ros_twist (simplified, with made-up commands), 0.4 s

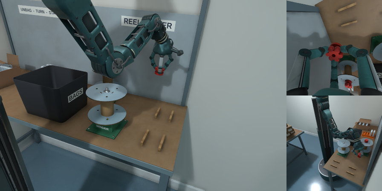R 563 222 243, 13 20 -97, -99 8 -12, 34, tips 0 -25 151, 23 13 152, -21 12 151. Base. Camera 88 -458 514, 44 77 -46, 88 -46 8

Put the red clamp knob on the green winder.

twist: {linear: {x: 0.000, y: 0.000, z: 0.000}, angular: {x: 0.00, y: 0.00, z: 0.00}}
gripper: {position: 0.019}
thumb: {thumb_x: 0.000, thumb_y: 0.000, thumb_z: 0.000}
index: {index_x: 0.000, index_y: 0.000, index_z: 0.000}
middle: {middle_x: -0.003, middle_y: 0.000, middle_z: 0.002}
cmd_vel: {linear: {x: -0.244, y: 0.002}, angular: {z: -0.033}}
